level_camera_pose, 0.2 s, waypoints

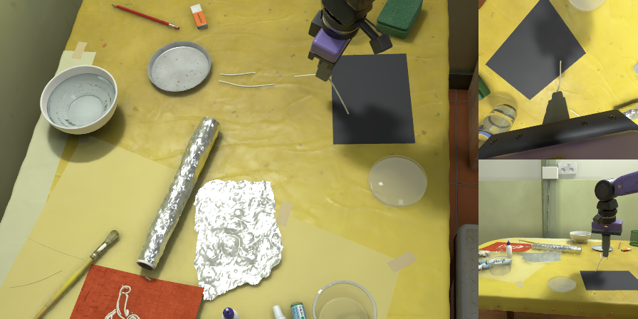R 57 975 765, -17 98 10, -52 0 -86, 0. Camera 1789, -9 85 51, 99 10 0
R514744441483598510448500414000

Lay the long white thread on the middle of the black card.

R526745441485598511439500420000
